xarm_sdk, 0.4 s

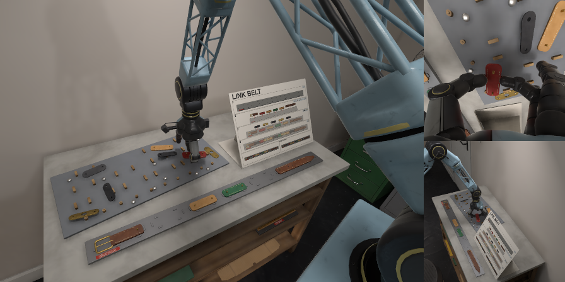R 705 -130 62, 5 -4 -100, 90 -43 6, 24, tips 0 -27 158, 30 95 176, 0 21 159, -30 99 175. Camera 161 298 633, 57 -57 -59, -67 -74 6
arm.set_servo_cartesian([704.6, -129.6, 62.1, 176.7, 0.9, 64.6])
arm.set_gripper_position(133)
arm.move_thumb(0.0, -26.6, 158.4)
arm.move_index(30.3, 95.1, 176.1)
arm.move_middle(0.0, 20.6, 159.4)
arm.move_ring(-30.3, 99.2, 174.6)

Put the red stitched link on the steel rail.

arm.set_servo_cartesian([678.1, -96.7, 72.8, 176.5, 2.1, 97.9])
arm.set_gripper_position(51)
arm.move_thumb(0.0, -21.0, 156.0)
arm.move_index(30.3, 94.7, 176.3)
arm.move_middle(0.0, 13.2, 156.0)
arm.move_ring(-30.3, 94.6, 176.5)
